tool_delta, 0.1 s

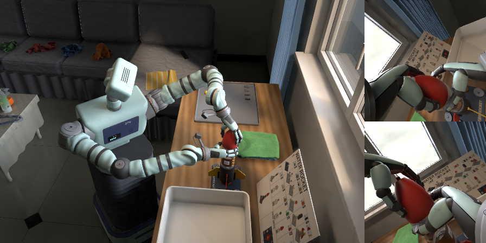R 189 981 1020, 58 21 79, 81 1 -59, 63, tips 7 4 104, 16 79 105, 2 80 105. L 190 943 1021, -1 100 -1, -78 0 63, 58, tips 13 -5 104, 18 -76 106, 4 -76 105. Base. Camera 1242, -1 63 77, 100 2 0

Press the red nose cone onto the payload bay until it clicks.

R506500499500500499485t508531496i502477499m501488499 L499500510499500500485t501476497i499511500m500508500 B500500500
